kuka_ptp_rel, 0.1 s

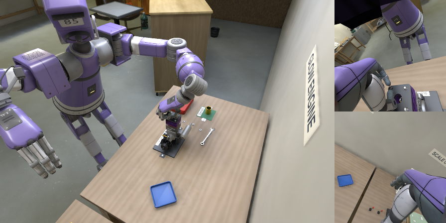R joints 29 113 20 105 106 -71 23, 447 -382 385, 0 0 -100, 100 0 0, 96, tips 15 -12 123, 21 106 124, 4 106 125, -13 107 122. L joints 115 30 -92 75 128 -93 -96, 478 84 158, 0 -1 -100, 79 61 -1, 4, tips 17 -33 106, 18 -61 108, 6 -44 74, -10 -40 66. Torso joints 441. Base. Camera 876 -425 796, -46 58 -68, 79 61 -1

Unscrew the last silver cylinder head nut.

R: PTP_REL {A1 -0.04, A2 -0.07, A3 -0.03, A4 -0.12, A5 -0.01, A6 0.01, A7 -0.13}
L: PTP_REL {A1 0.06, A2 0.03, A3 0.02, A4 0.13, A5 0.01, A6 -0.01, A7 0.00}
